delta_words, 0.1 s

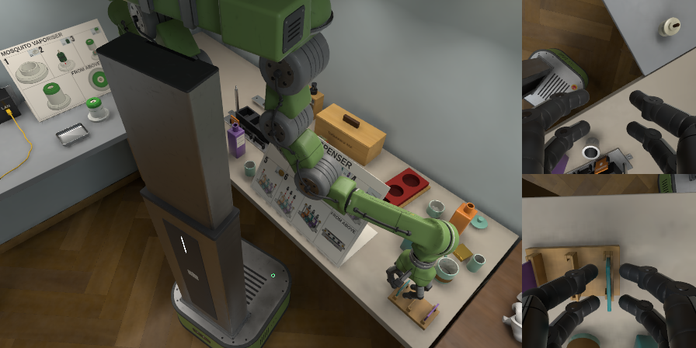R 389 982 455, 0 100 0, -65 0 76, 20, tips 19 -18 147, 18 18 147, -18 18 147, -18 -18 146. L -441 795 1157, 0 100 0, -13 0 99, 39, tips 18 28 147, 18 -28 147, -18 -28 147, -18 27 147. Base. Camera 1039, -1 75 66, 100 1 0

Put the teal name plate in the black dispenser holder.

R near 1 tipaway 0 close 2t500503500i500497500m500498500r500502500 L right 0 tipaway 0 open 1i500499500m500499500r500500500 B500500500
